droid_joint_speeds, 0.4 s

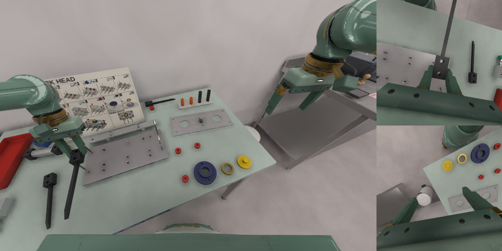R joints 119 61 -102 107 143 -117 77, 439 -314 293, 0 0 -100, -14 99 0, 110. L joints -47 111 36 109 141 -99 80, 349 387 167, -31 -9 -95, -35 94 2, 30. Torso joints 372. Base. Head 0 49. Camera 132 0 556, 66 0 -75, 0 -100 0

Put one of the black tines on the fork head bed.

[0.00, 0.01, 0.00, 0.00, 0.00, 0.00, 0.00, 0.00, -0.46, 0.43, -0.28, -0.29, -0.24, 0.89, -0.52, 1.00, -0.002, 0.000, 0.000, 0.000, 0.00, 0.00]
